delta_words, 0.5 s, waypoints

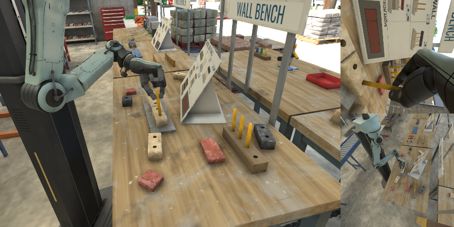R -64 355 783, 24 62 -75, 97 -11 22, 0, tips 20 42 149, 22 68 150, 8 52 83, -13 50 73. Base. Camera 1359, -2 49 87, 100 4 0

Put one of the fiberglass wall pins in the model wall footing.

R right 2 down 16 away 2 tipnear 1 tipleft 1t501505499i500496499m500500500r500500500 B500500500
